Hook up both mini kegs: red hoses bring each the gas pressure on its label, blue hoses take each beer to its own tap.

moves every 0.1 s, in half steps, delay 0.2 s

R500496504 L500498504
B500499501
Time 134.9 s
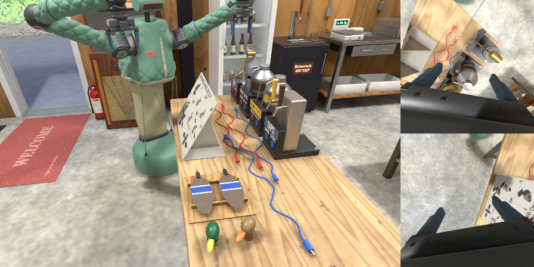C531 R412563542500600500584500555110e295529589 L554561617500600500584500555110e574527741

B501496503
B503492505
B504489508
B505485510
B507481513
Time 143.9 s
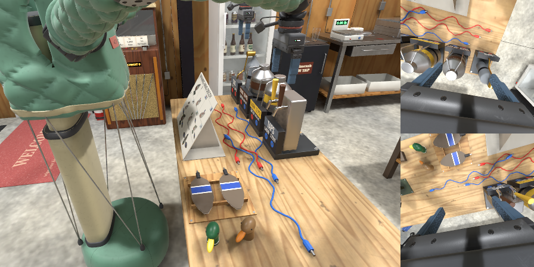C531 R561563437500600500486500599110e474489346 L554561598500600500486500599110e456489677

Re523470514 Le521478494
Re523470514 Le521478492
Re523470514 Le521480492
Re523470514 Le521480492
Re523470514 Le521482492
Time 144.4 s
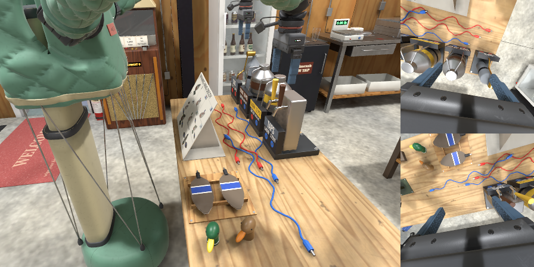C531 R561563437500600500486500599110e476481346 L554561598500600500486500599110e457482677

R498494502e523472514 L498496502e521482492
R498494502e523476514 Le521484492
Re523480514 Le519488491
Re521482516 Le519492491
Re521482516 Le519492489
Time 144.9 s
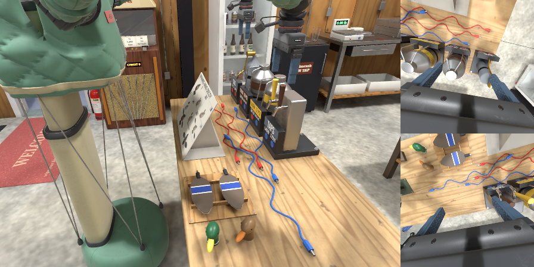C531 R561563437500600500486500599110e478474346 L554561598500600500486500599110e459476677

Re521486514 Le519492489
Re521488514 Le517494491
L496496502
Re519490513 Le517498489
hold
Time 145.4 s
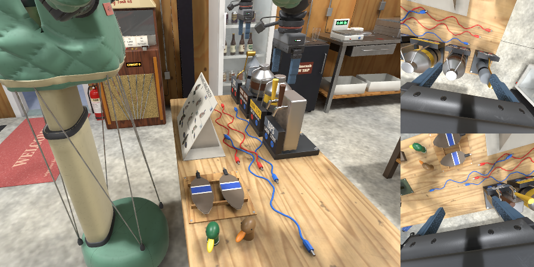C531 R561563437500600500486500599110e479471347 L554561598500600500486500599110e460473677

Re519490513 Le517498489
R496496500
hold
R496496502
hold
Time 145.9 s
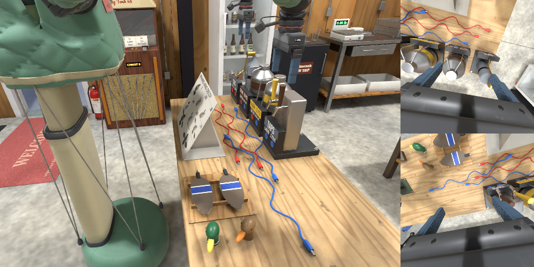C531 R562563437500600500486500599110e480469347 L554561598500600500486500599110e460471677

hold
R491518509500514496460e518528505 L487520507500488496460
R485544517501528490460e518556499 L477548514503474492460
R478568522499538488460e524564504 L466570520503464488460
R478576526497546486460 L462578521505458486460
R478582530495550484460 L460586525505454484460
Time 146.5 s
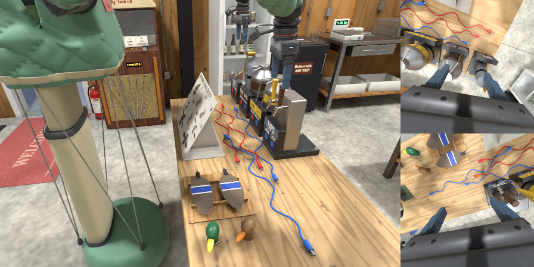C531 R560570439504600500500500600091e480475345 L551568600504600502473499596071e459473679

R477586534493548483460 L460588527507454484500
R477582534491546485500e562524553 L460584525509456487500e510534501
R477584534489546485500e571526563 L460586525509454489500e508554503
R481580535487544487500e575532572 L460584525509454489500e506574504
R479582539487544489500e578544582 L456588527511452489500
